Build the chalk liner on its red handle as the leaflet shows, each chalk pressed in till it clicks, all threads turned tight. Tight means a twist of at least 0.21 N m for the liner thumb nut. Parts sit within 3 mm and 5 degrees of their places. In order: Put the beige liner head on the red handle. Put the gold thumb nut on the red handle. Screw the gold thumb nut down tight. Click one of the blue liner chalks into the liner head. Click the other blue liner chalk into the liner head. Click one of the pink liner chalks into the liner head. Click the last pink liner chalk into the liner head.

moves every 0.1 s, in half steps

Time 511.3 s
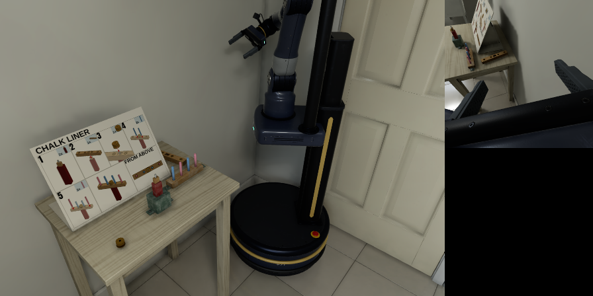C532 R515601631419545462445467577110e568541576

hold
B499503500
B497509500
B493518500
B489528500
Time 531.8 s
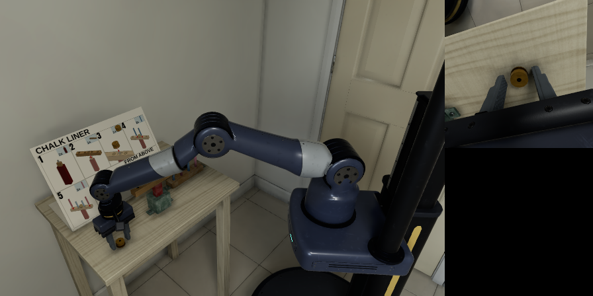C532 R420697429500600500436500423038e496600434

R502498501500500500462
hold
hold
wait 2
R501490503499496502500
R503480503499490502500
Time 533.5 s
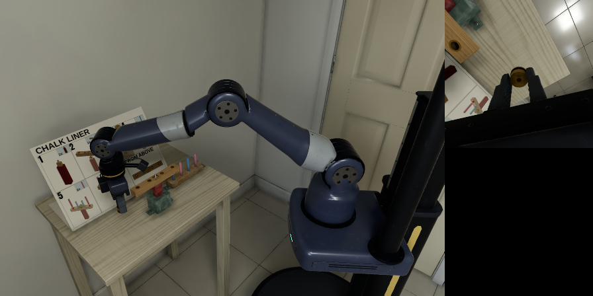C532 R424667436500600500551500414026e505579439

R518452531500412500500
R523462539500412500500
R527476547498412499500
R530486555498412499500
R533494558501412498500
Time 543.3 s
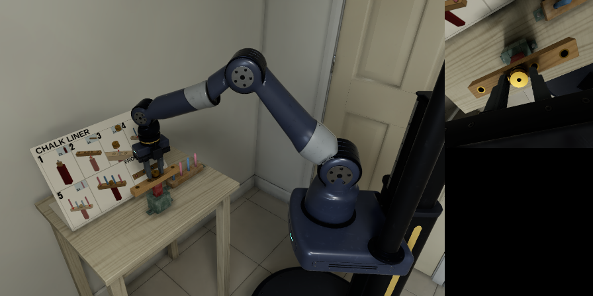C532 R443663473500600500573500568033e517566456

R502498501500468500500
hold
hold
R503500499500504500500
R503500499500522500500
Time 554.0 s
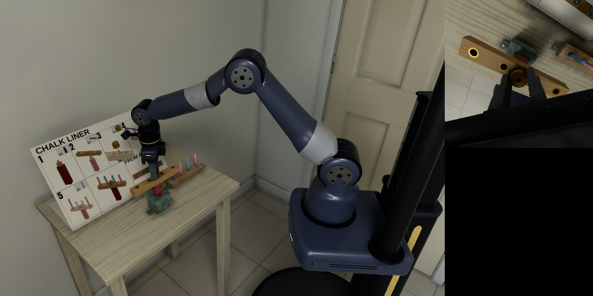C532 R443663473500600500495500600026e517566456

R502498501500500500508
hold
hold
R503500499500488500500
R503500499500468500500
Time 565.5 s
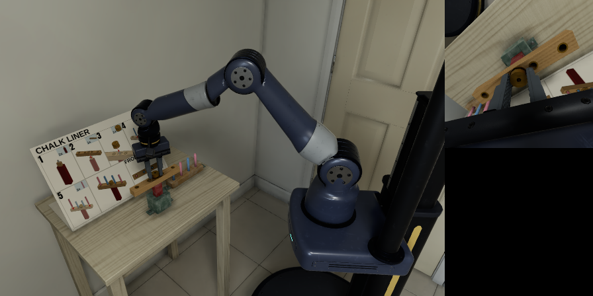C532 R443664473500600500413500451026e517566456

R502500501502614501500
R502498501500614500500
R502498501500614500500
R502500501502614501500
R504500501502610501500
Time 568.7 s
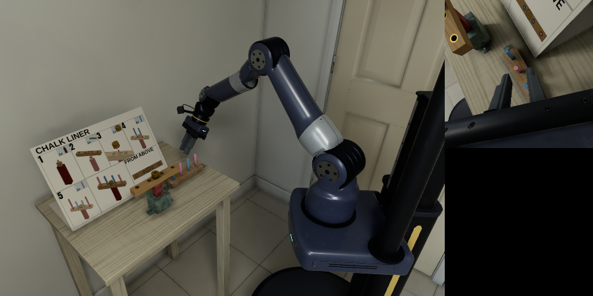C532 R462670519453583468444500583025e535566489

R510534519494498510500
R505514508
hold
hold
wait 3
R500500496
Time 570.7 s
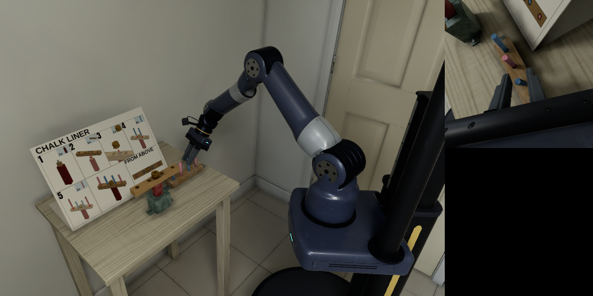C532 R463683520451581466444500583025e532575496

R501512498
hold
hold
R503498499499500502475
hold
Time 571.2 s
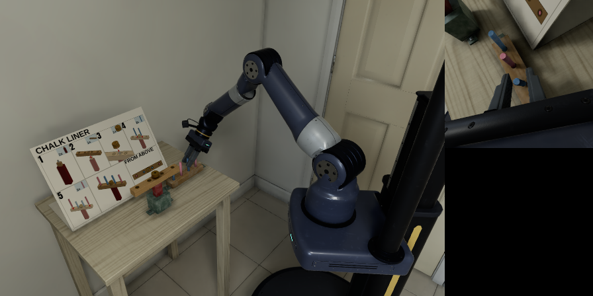C532 R463685520451580466444500583021e532576497

R502498501500500500500
R500498500
hold
hold
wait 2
R503492499
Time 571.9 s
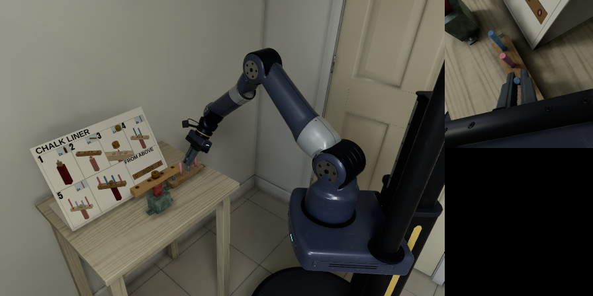C532 R463685520451580466444500583009e532576497

R503484499
R504468495
R506456485
R516448463
R526448439
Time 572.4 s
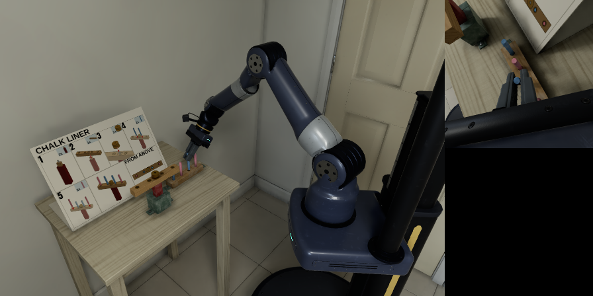C532 R465676517451580467444500583009e535569492

R533452416
R535458400
R524458394
R505456393
R482454398
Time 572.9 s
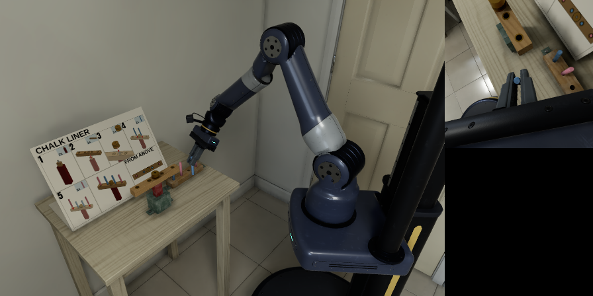C532 R471665494451581467444500583009e542553475

R462452404
R441454415
R423458427
R414462439
R417466448
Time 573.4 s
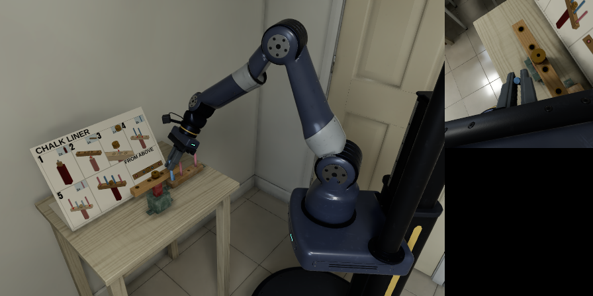C532 R456653470451581466444500583009e540549461

R437474464
R459482478
R482490491
hold
hold
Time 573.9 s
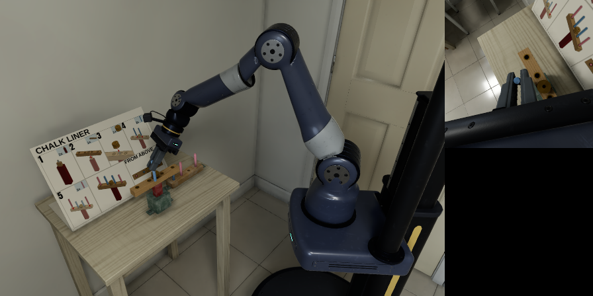C532 R443648463451580466444500583009e536551459

hold
hold
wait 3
R498500506
R489500511
R481502516
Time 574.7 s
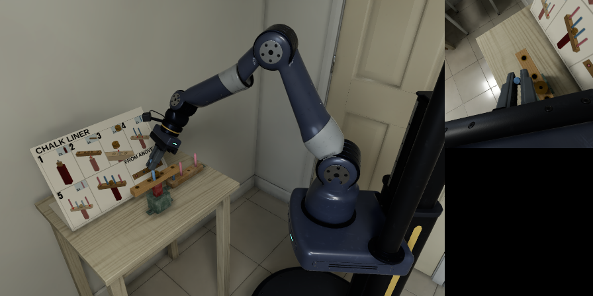C532 R442648464451580466444501583009e535551459

R474504518
R476506517
R484508513
R493510508
R499514502
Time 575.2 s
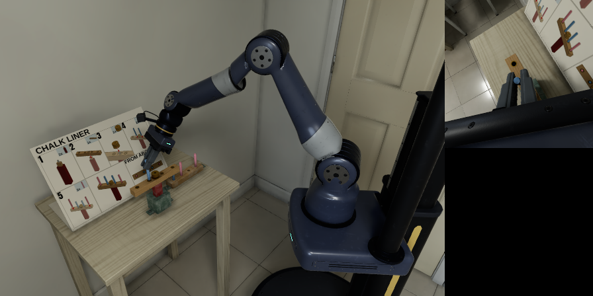C532 R437651468451580466444501583009e530555462

R500514500
R503512499
R502512501
R502506501
hold
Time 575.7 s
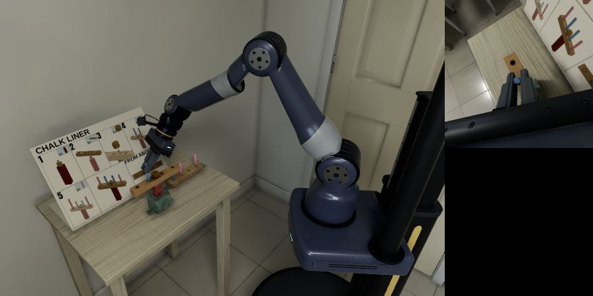C532 R437654468451580466444501583009e529556462

hold
hold
R503502499
R503508499
R502514501
R502516501
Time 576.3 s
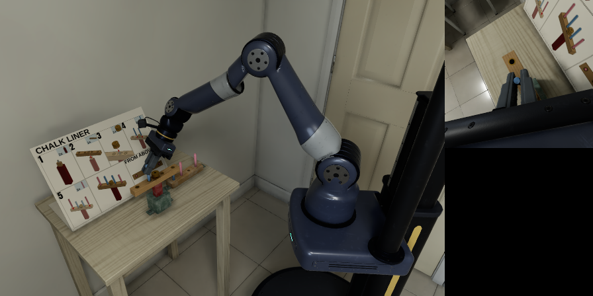C532 R437656468451580466444500583009e528557463

R502516501
R502522501
R502526501
R502526501
hold
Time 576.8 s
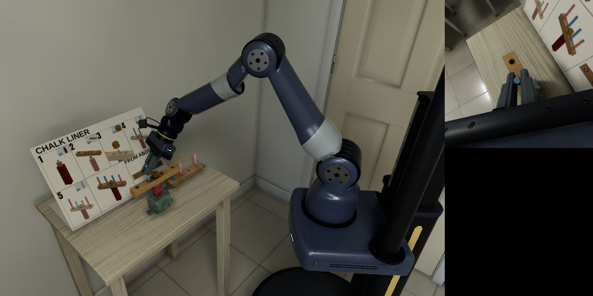C532 R437656468450579466444500583009e528558463

hold
R502522501
R502514501
R503504499
R503494499503500497500
R502488501
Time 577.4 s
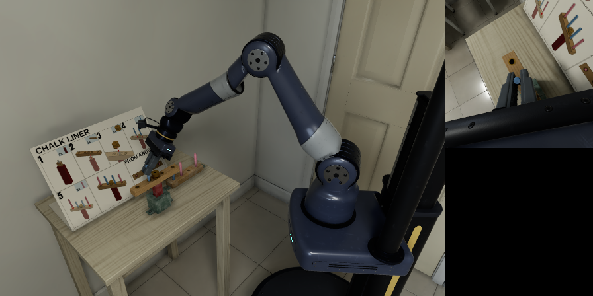C532 R437656467451580467444500583009e528557463

R502484501
hold
hold
hold
R504502501
R504506501
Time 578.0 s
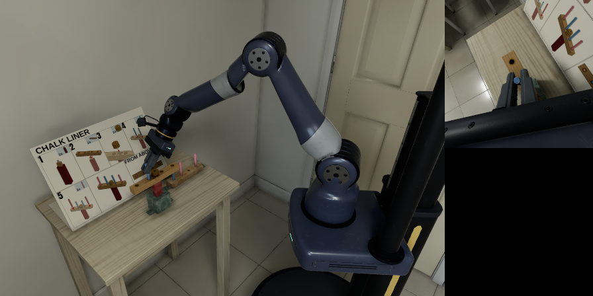C532 R437655468451580467444500583009e529557462

R502508501
R502506501500500500513
hold
hold
hold
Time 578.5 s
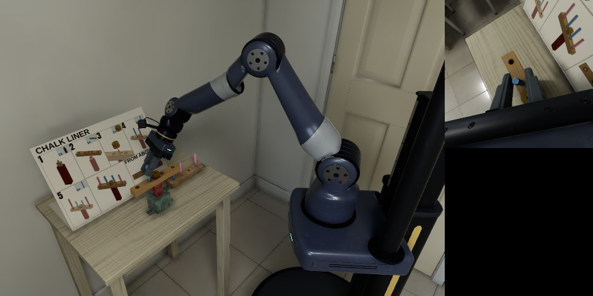C532 R437656468451580466444500583022e528557463

hold
hold
R504490501
R505480504
R510464513
R515454523500500500503
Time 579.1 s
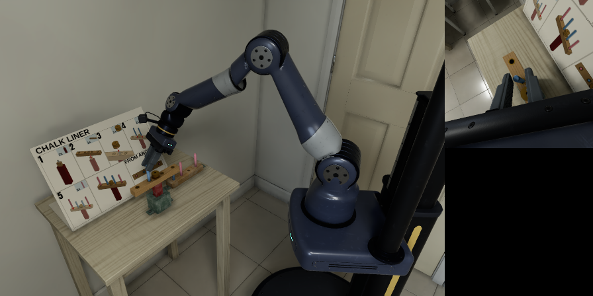C532 R437652469451580467444500583022e530555462

R520452547
R525458568
R529472586
R532492594
R530520589
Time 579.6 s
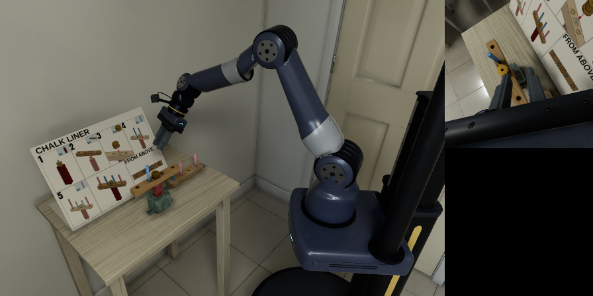C532 R445644490451580466444500583025e536554469

R524546576
R517574560
R515590544
R513594533
R511584526
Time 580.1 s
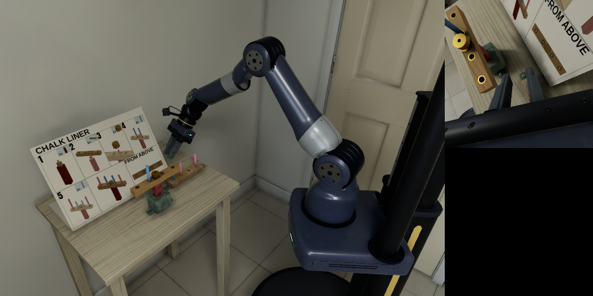C532 R449666504451580466444500583025e531564482

R507564520
R506540513
R502518505
hold
hold
R503498499
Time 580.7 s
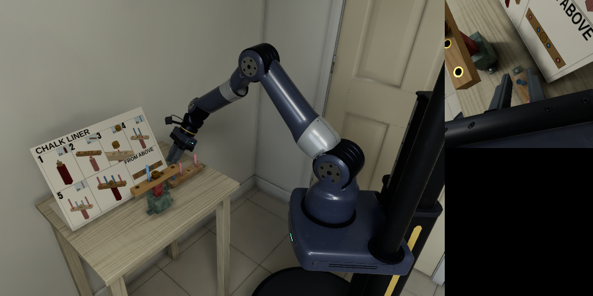C532 R450674506451580467444500583025e528570486

R503498499
hold
hold
R501498498
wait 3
R501504496
R501514496
R502528494
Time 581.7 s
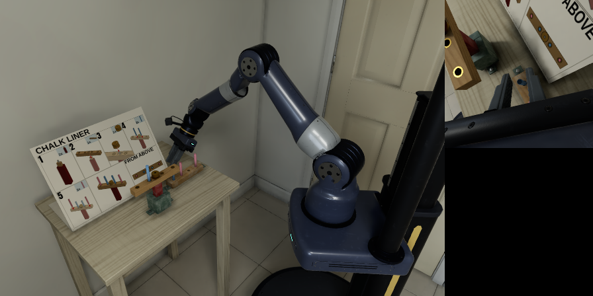C532 R450675506451580467444500583025e527570486

R500536494
R500538496
R501534498
R503522499
R502510501
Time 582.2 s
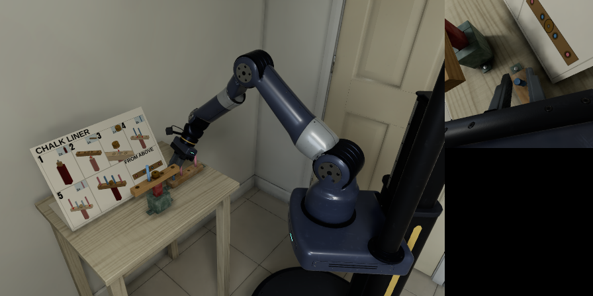C532 R450684505451580467444500583025e524575488

hold
hold
R501498498500500500475
hold
hold
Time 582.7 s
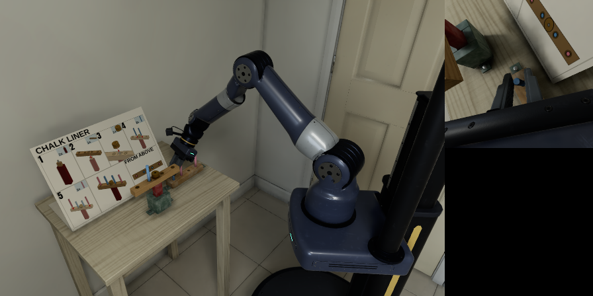C532 R450685505451580467444500583015e524576488

hold
hold
hold
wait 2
R503492499
R503484499
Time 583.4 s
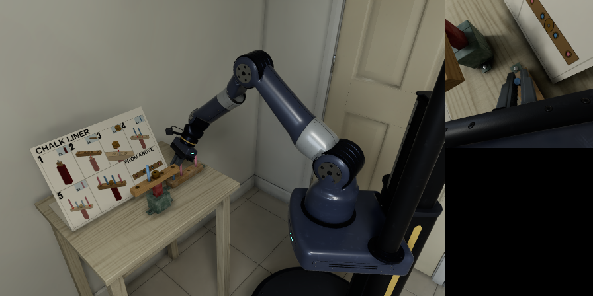C532 R450684505451580467444500583009e524575488

R503466499
R501446496500502500500
R501422487500506500500
R502406479500510500500
R502394468500514500500
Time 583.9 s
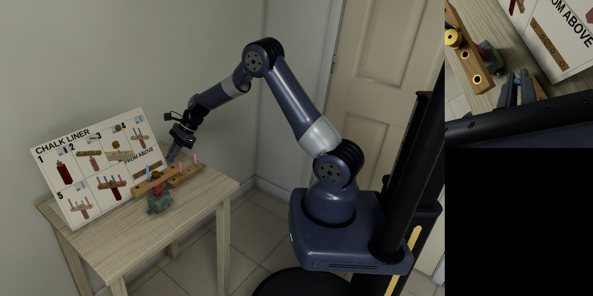C532 R450668503449580469448500585009e530565482

R502396458500516500500
R502416439500516500500
R503440420500516500500
R505468405500516500500
R504486403500514500500
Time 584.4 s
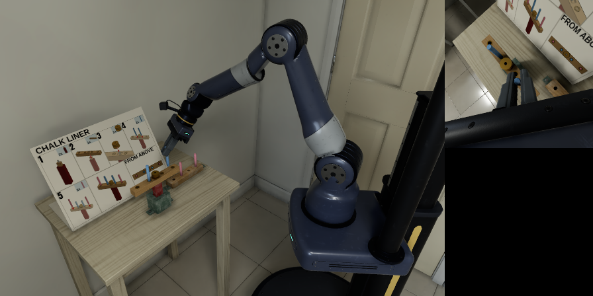C532 R450648482445580478463500593009e541549465

R504496424498510499500
R504498452498508499500
R502500477500504500500
hold
hold
hold
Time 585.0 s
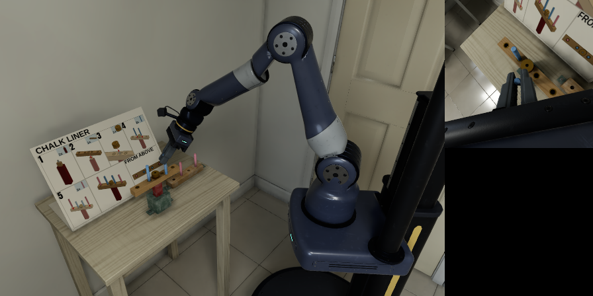C532 R450648472444581480467500594009e543546458

hold
hold
R500500500
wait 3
R498500506
R491500512
R484502519
R482504525
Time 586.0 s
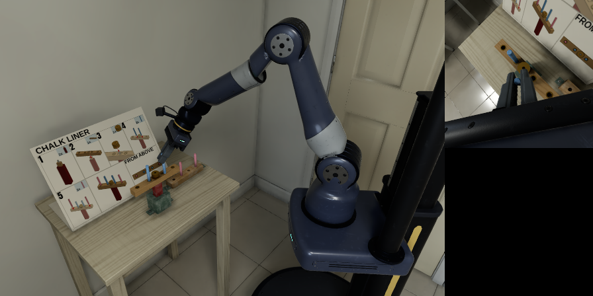C532 R448648475444581480467500594009e541548459

R482506523
R487508516
R495510507
R499514502
R502514501
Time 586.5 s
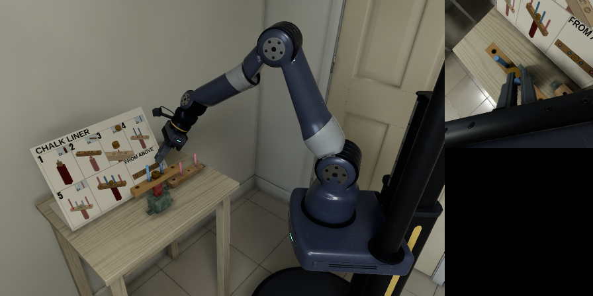C532 R445651478444581480467500594009e538551462

R503514499
R503510499
R500506500
hold
hold
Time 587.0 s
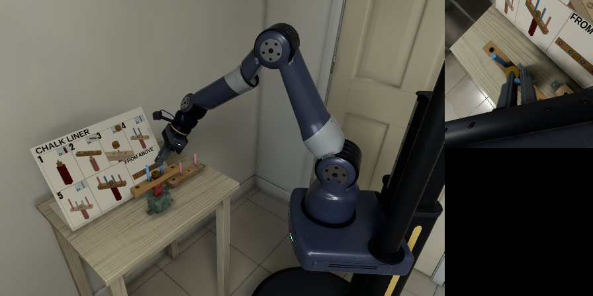C532 R445654478444581480467500594009e536551463

R503498499
hold
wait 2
R502504501
R502508501
R502512501
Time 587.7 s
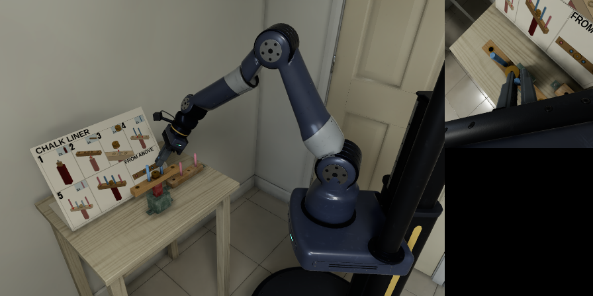C532 R445655478444581480467500594009e536552463

R502516501
R502518501
R503522499
R501524498
R501526498
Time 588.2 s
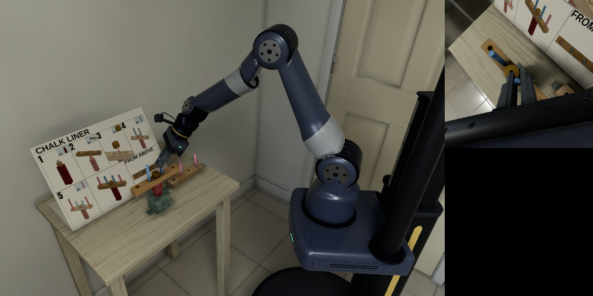C532 R445656478443580480467500594009e535552463

hold
hold
R501520498
R501514498
R501504498
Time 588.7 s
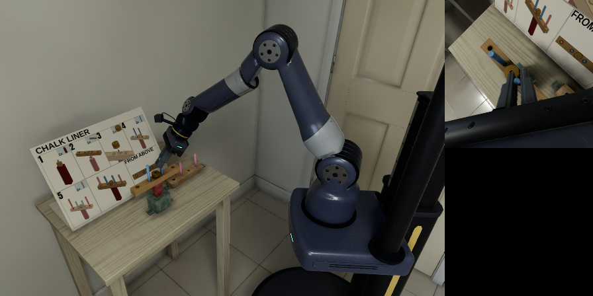C532 R445656478443580480467500594009e535552463

R500492500
R500488500
R502486501
R502490501
hold
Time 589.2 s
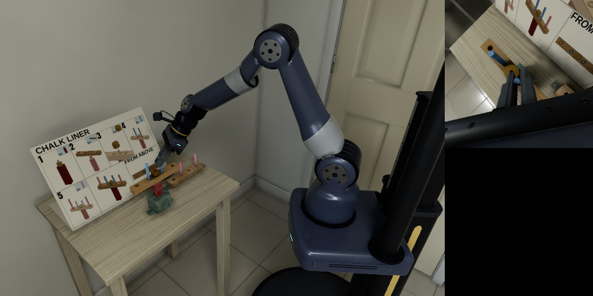C532 R445655478444581480467500594009e536552463

R502496501
hold
hold
R504502500
R504506500
R502508501
